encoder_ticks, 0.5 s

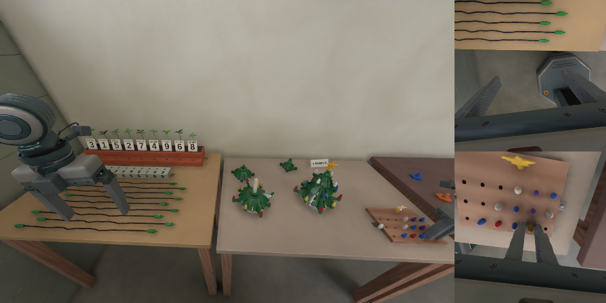R joints 95 98 -112 75 94 -73 -14, 330 -827 776, 0 0 -100, -16 -99 0, 20. L joints 137 59 -123 133 112 -81 66, 416 300 1014, 0 0 -100, 0 -100 0, 128. Torso joints 631. Base. Camera 140 -12 1373, 81 -10 -58, -12 -99 0
3124,3158,775,2899,3115,1216,1892,20,3608,2722,643,3566,3326,1121,2796,128,631,0,0,2048

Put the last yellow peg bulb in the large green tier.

3136,3171,824,2921,3091,1160,1904,11,3608,2722,643,3567,3325,1121,2795,128,631,0,0,2048
